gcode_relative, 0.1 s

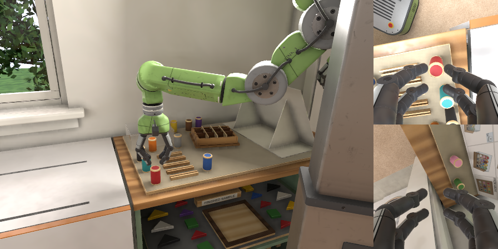R 709 -52 250, 22 20 -96, -27 95 14, 24, tips 18 -20 147, 18 20 147, -18 20 147, -18 -20 147. L 95 529 104, 1 0 -100, -42 91 0, 23, tips 18 20 146, 18 -20 147, -18 -20 147, -18 20 146. Base. Camera -588 233 494, 90 26 -35, 28 -96 1

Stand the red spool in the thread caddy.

T1 G91 G1 X0.0 Y0.0 Z0.0 A0.0 B0.0 C0.0 S23.4
T2 G91 G1 X-0.4 Y-0.1 Z-2.7 A-0.1 B0.2 C0.2 S24.6
T2 M100 (index) 0.0 -1.6 0.4
T2 M100 (middle) 0.0 -1.6 0.3
T2 M100 (ring) 0.0 1.1 0.2
